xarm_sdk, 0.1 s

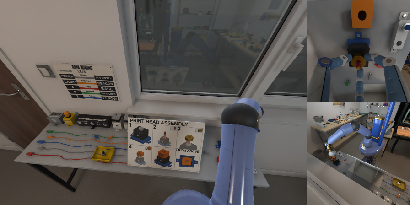R 576 -151 91, 0 1 -100, -95 30 0, 37, tips 0 -27 144, 23 10 145, -21 17 145. Base. Camera 21 178 765, 72 24 -65, 32 -95 0
arm.set_servo_cartesian([576.3, -151.1, 90.9, 180.0, 0.4, -107.6])
arm.set_gripper_position(218)
arm.move_thumb(0.0, -26.8, 144.5)
arm.move_index(22.9, 10.3, 144.6)
arm.move_middle(-21.1, 16.7, 145.0)
base.move(0.0, 0.0, 0.0)

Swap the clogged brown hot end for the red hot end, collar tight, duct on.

arm.set_servo_cartesian([577.1, -159.3, 119.6, 180.0, 0.4, -102.1])
arm.set_gripper_position(442)
arm.move_thumb(0.0, -47.8, 146.5)
arm.move_index(40.9, 23.3, 146.6)
arm.move_middle(-44.1, 24.7, 146.0)
base.move(0.1, 0.3, 0.0)
